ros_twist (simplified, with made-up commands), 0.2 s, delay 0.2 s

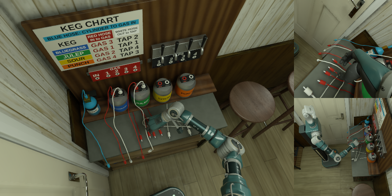R 530 -93 905, 7 4 -100, 1 100 4, 27, tips 15 26 124, 24 67 126, 6 68 125, -10 40 66, -22 39 59. Base. Camera 237 80 2057, 39 -16 -91, -39 -92 0

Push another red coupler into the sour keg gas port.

twist: {linear: {x: 0.009, y: 0.001, z: -0.123}, angular: {x: -0.04, y: 0.07, z: 0.01}}
gripper: {position: 0.027}
thumb: {thumb_x: 0.000, thumb_y: 0.000, thumb_z: 0.000}
index: {index_x: 0.000, index_y: 0.000, index_z: 0.000}
middle: {middle_x: 0.000, middle_y: 0.000, middle_z: 0.000}
ring: {ring_x: 0.000, ring_y: 0.000, ring_z: 0.000}
little: {little_x: 0.000, little_y: 0.000, little_z: 0.000}
cmd_vel: {linear: {x: 0.000, y: 0.000}, angular: {z: 0.00}}
